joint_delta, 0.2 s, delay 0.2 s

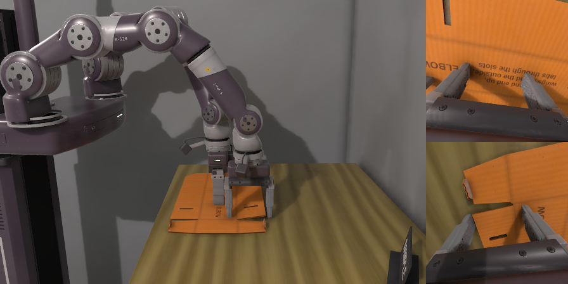R joints -7 61 14 69 0 35 -90, 545 -128 16, 1 0 -100, -99 -12 -1, 85. L joints -28 52 23 77 -1 28 35, 455 -16 15, 1 0 -100, -11 99 0, 93. Torso joints 710. Base. Camera 624 -1032 424, -17 95 -25, 99 17 -3

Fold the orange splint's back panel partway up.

R500512486482500552499500 L497519501488480496522501 B500500500
